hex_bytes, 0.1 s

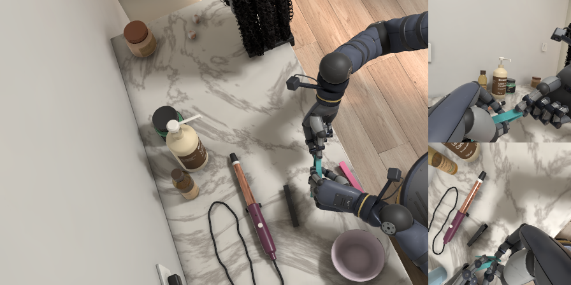R 9 1217 485, 2 40 -92, -44 82 35, 0, tips 16 36 122, 17 56 124, 7 45 63, -10 43 56, -22 41 51. L 6 1229 444, -36 56 75, 89 45 8, 2, tips 16 -33 124, 16 -56 126, 6 -45 64, -10 -42 57, -22 -41 52. Camera 1338, -19 90 40, 98 20 0

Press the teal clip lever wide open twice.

800800800800800800FFF8007E98007FF811801800800800800800800800800800800800800800800800FFF7F580F8007F97EA80280080C816800800800800800800
